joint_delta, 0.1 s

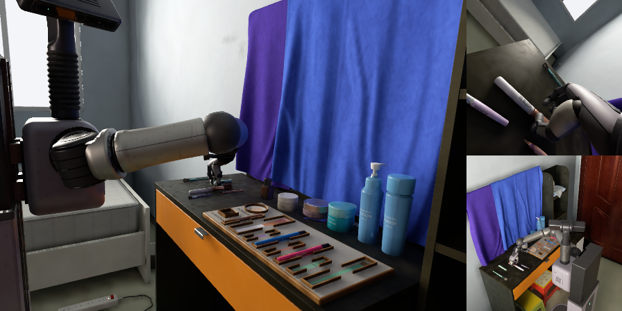R joints 105 28 73 91 -55 -48 -36, 489 66 771, 0 0 -100, 7 100 0, 8, tips 14 24 91, 15 54 91, 6 37 62, -8 34 55. Torso joints 557. Base. Camera 6 -849 1061, 51 84 -18, 86 -51 3

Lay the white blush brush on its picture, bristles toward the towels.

R492501493504494511498504t500497500i500503500m500500499r500500499
